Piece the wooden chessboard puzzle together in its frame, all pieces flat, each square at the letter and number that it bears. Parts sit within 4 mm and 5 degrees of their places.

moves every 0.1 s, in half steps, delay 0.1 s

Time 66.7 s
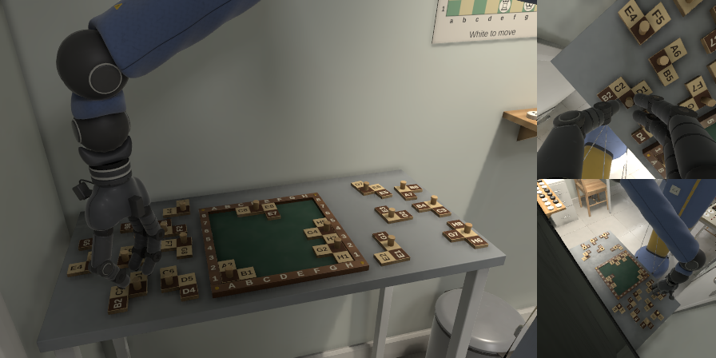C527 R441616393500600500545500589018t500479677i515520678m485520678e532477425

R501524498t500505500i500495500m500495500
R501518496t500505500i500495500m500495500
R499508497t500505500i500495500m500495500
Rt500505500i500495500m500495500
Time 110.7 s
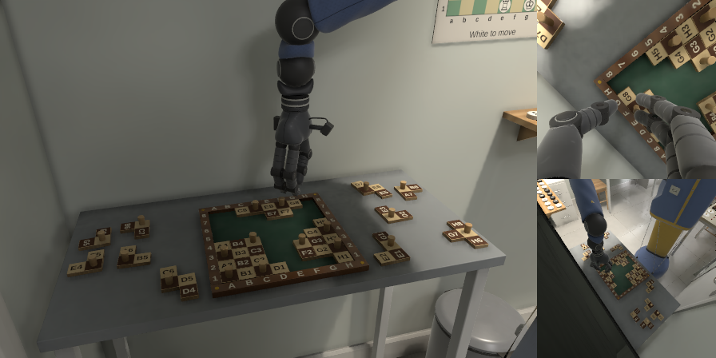C527 R521610466500600500452500412028t500474676i515524678m485525678e623478454

R633496529500510500500
R635498530501510498500e623514483
R633498529499510497500e615510477
R630496529499510497500e611510472
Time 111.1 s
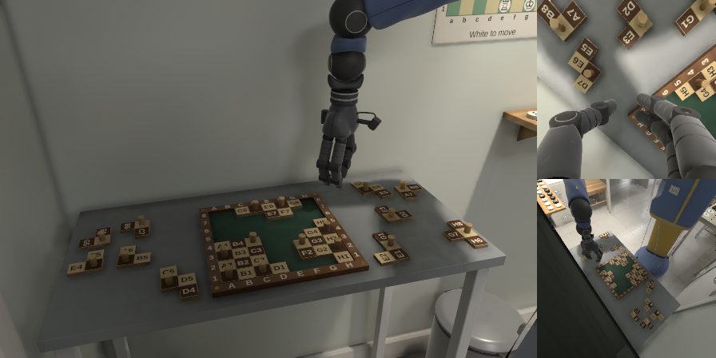C527 R549610473499600500446500416028t500474676i515524678m485525678e650480451

R632496530501512498500e612516468
R629498528501512498500e610518464
R613504522498508499500
R588508517498506499500
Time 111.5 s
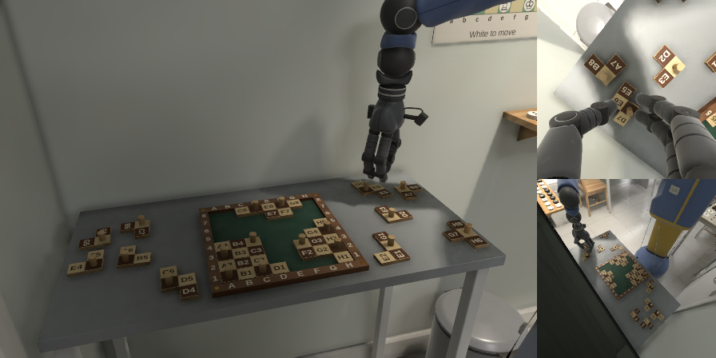C527 R576610480499600500439500421028t500474676i515524678m485525678e674484444

R553510512
R524510504501502498500
hold
R499500497
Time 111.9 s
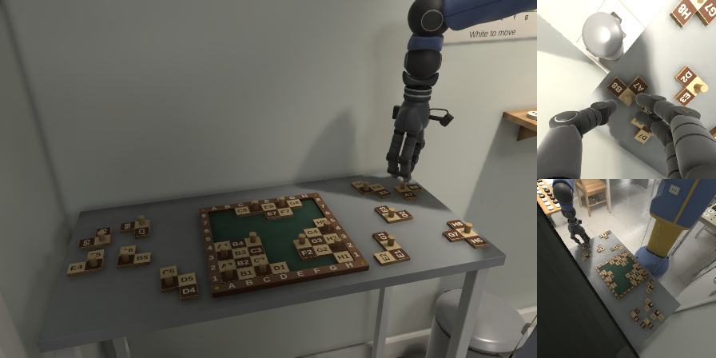C527 R586613482499600500437499422028t500474676i515524678m485525678e679487442

hold
hold
R501506498t500505500i500494500m500495500
R502514497e499522504
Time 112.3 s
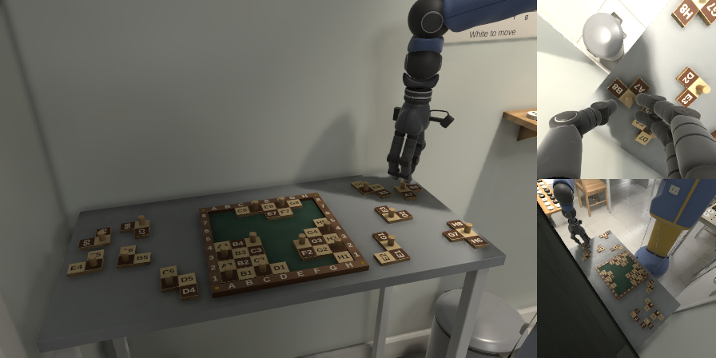C527 R586613482500600500437500422028t500474676i515524678m485524678e679487442

R502522497t500505500m500495500e501534506
R502524497t500505500i500494500m500494500e502530504
R501518498t500505500i500494500m500494500e501518503
R499510497t500505500i500494500m500494500e498512503
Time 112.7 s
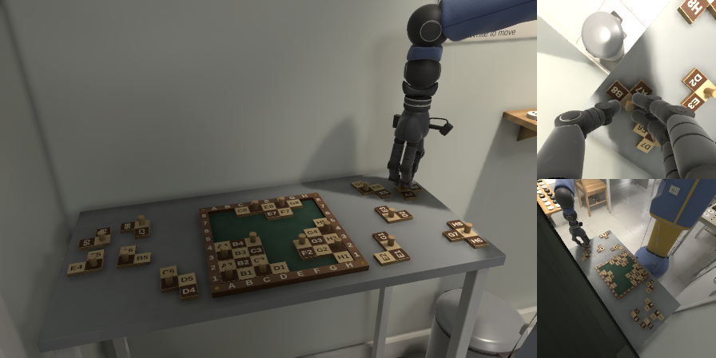C527 R587619482500600500437500422012t500481676i515516678m485517678e679492442

R499502497t500505500i500494500m500494500
R499500497t500505500i500494500m500494500
Rt500505500i500494500m500494500
Rt500501499i500498499m500498499
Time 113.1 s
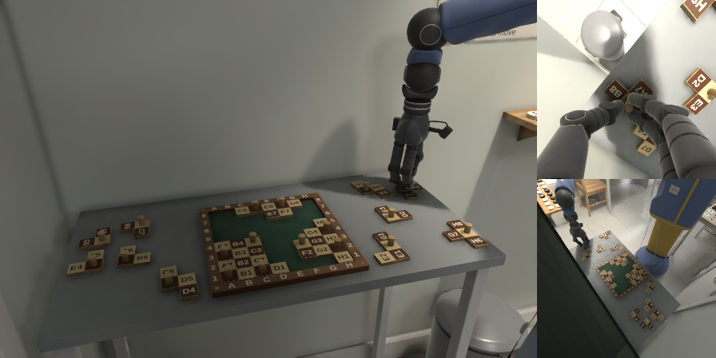C527 R587619482500600500437500422002t500486677i515510679m485511679e679492443

Rt500501499
hold
Rt500503499i500498499m500497499
hold
R499494497
R499484497
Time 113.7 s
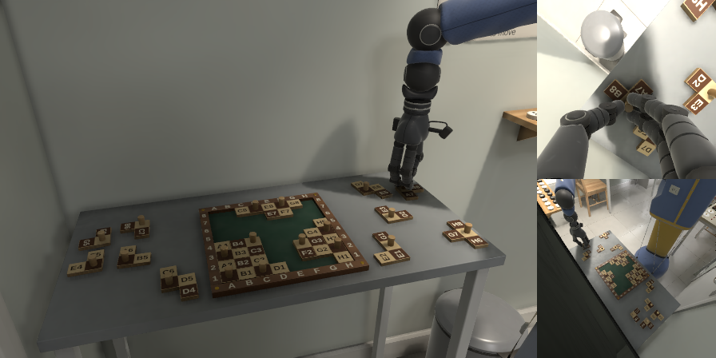C527 R587619482500600500437500422002t500486676i515510678m485511678e679492443

R498472496
R493458495
R485448494
R453454487
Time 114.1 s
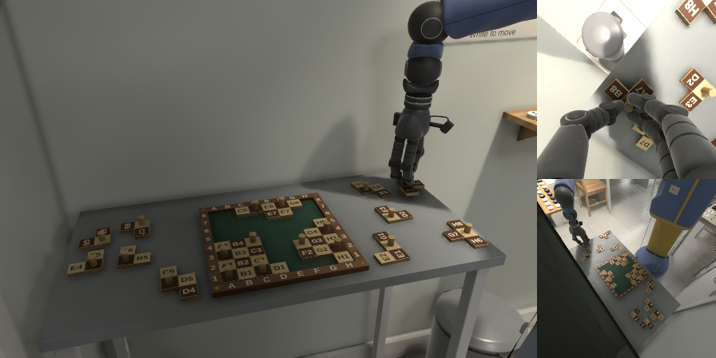C527 R586615482499600500437500422002t500486676i515510678m485511678e680491442

R418470478e433474527
R386484472e401474538
R366492469501498498500e384478542
R360496464e380492541
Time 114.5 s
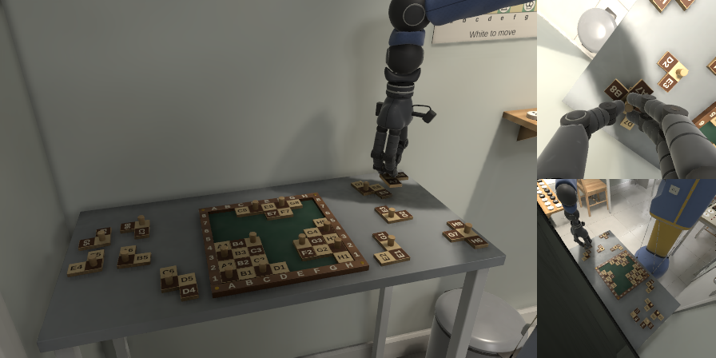C527 R568608477500600500437500422002t500486676i515510678m485511678e661484449

R361496462499498502500e377494534
R361496462499498502500e376496529
R360496464e375498523
R357496465e371502518
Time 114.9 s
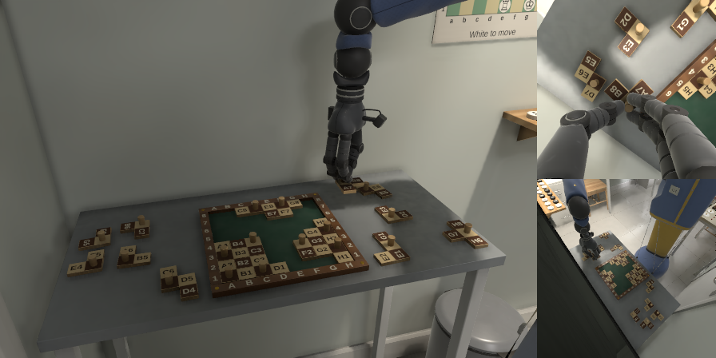C527 R539608470501600500439501421002t500486676i515510678m485511678e634482454

R360498464499498502500e371504511
R360496464e370508505
R360496464502498501500e372508499
R360496464502498501500e369508493
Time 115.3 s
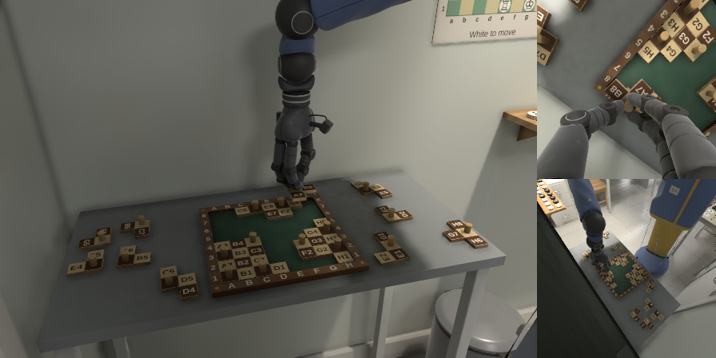C527 R509608463501600499439500420002t500486676i515510678m485511678e606482455

R360498464e369510485
R367500467501498503500e375512480
R379502468e387518478
R411512478502498501500
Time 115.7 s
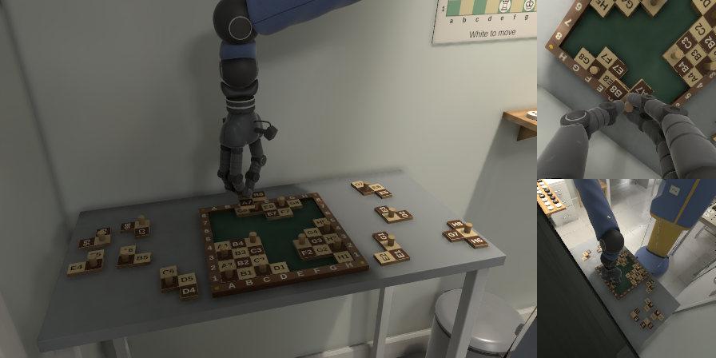C527 R484609457501600500440500420002t500486676i515510678m485511678e585483452

R447524485
R478526492
R493520495
R499512497
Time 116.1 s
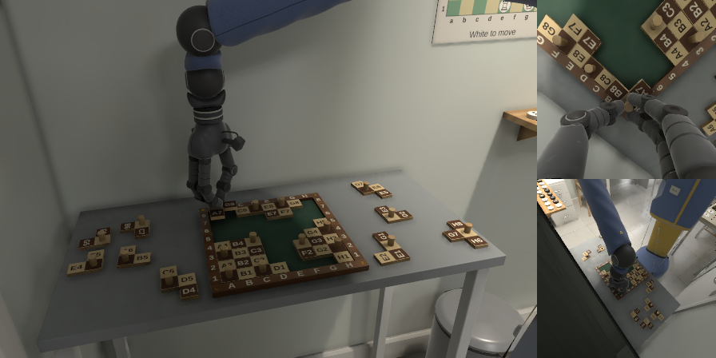C527 R471614454501600500441500419002t500486676i515510678m485511678e572488449

hold
hold
R499496497
hold
hold
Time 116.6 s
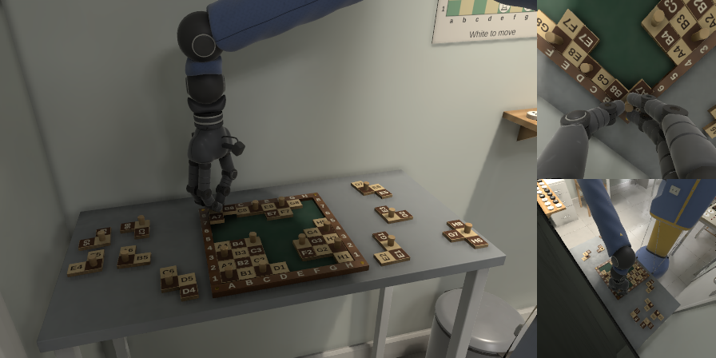C527 R470615454500600500441500419002t500486676i515510678m485511678e572488449

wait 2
R498498499500496500500
R497498501500492500500
R497500501
hold
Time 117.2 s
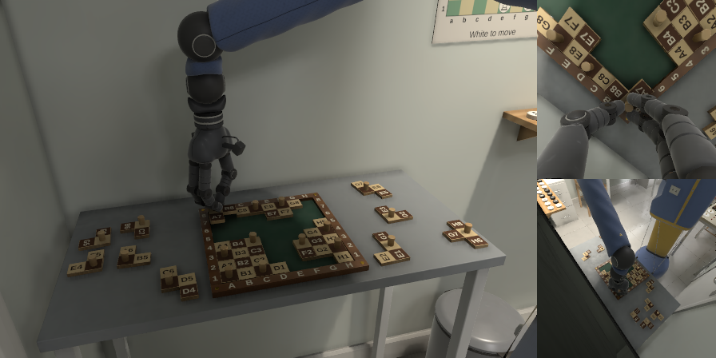C527 R470615454500600500443500418002t500486676i515510678m485511678e571488449

R499502497
R499502497
R499506497
R499506497
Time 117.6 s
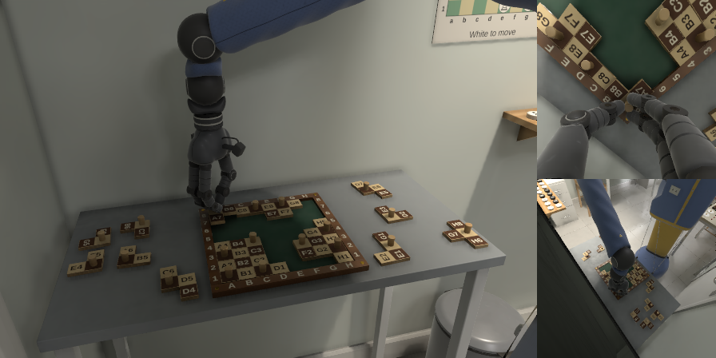C527 R470616454500600500444500417002t500486676i515510678m485511678e571489449

R501506498
R500504500
R500502500
R498502499500502500500
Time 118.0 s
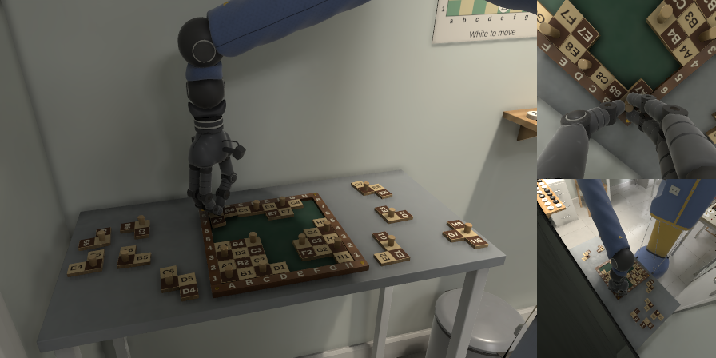C527 R470618454500600500444500417001t500486676i515510678m485511678e571490449

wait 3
Rt500502499m500499499
Rt500499500i500502500m500502500
Rt500496500i500505500m500505500
Rt500496500i500506500m500506500
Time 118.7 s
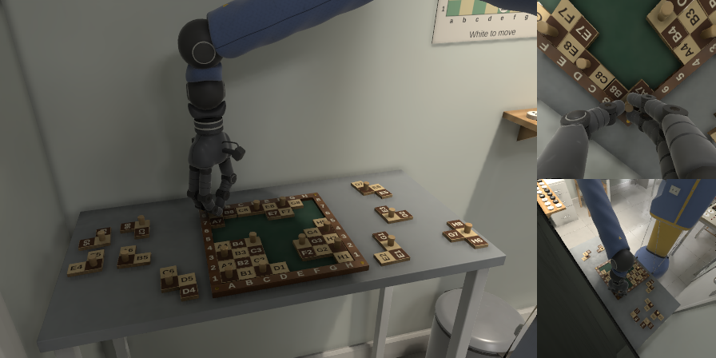C527 R470618454500600500443500418003t500486676i515511678m485511678e571491449

Ri500506500m500506500
Rm500503500
Ri500501500
hold
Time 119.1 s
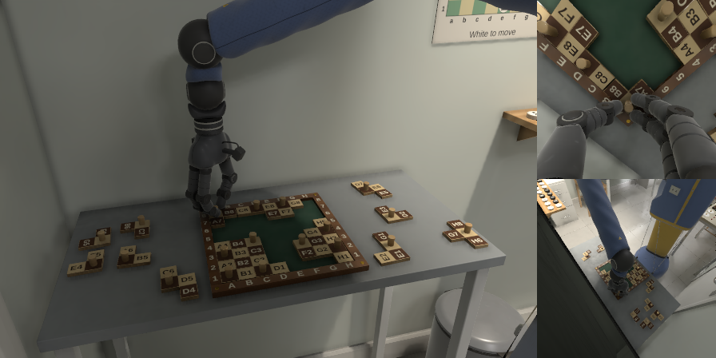C527 R470618454500600500443500418012t500482676i515517678m485517678e571491449

hold
R499486497t500492500i500508500m500508500
R499474497i500508500
R493462495500506500500m500506500
R485460494500514500500
R458468491500536500500e463500487
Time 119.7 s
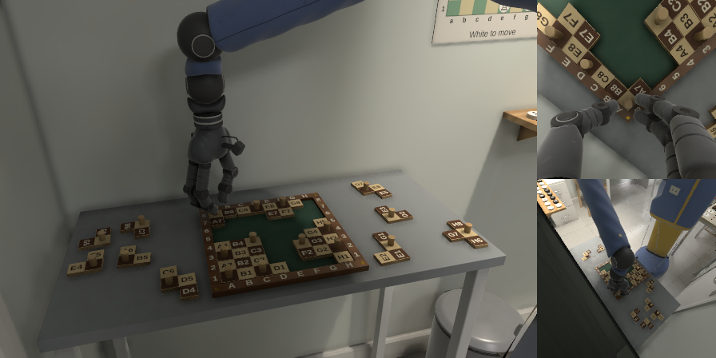C527 R469613454500600500441500419027t500475676i515524678m485524678e571488449

R433482485500560500500e436518480
R407492480500580500500e414536473
R397498477500592500500e405544466
R392500477500596500500e390528451
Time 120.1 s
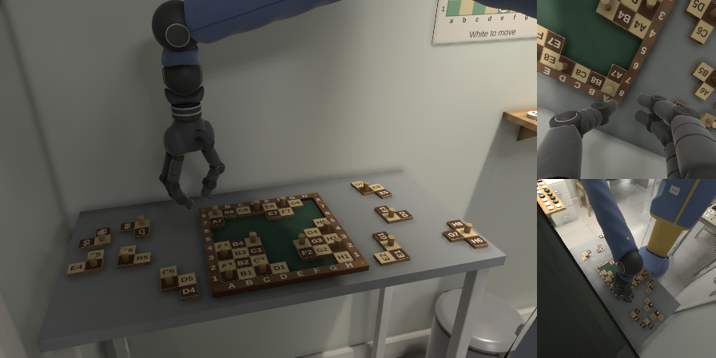C527 R454610451500600500411500454028t500474676i515525678m485524678e555493443

R397498477500592500500e390506441
R410500479502580501500e403502443
R429506483502566501500e424522455
R457510492502540501500
